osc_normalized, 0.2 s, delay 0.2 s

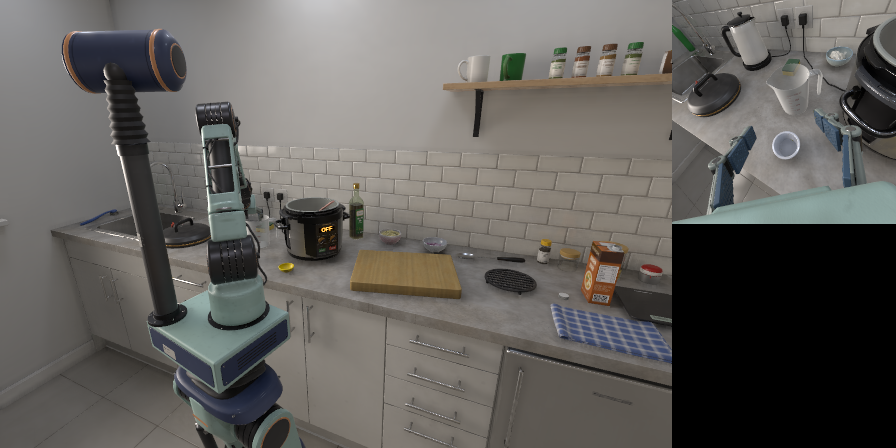R 480 489 210, 54 58 -61, 73 -68 0, 100. Base. Camera -422 -625 653, 77 55 -33, 57 -82 -2

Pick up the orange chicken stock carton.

[0.169, -0.258, 0.174, -0.038, 0.049, -0.117, -0.45, 0.000, 0.000, 0.000]
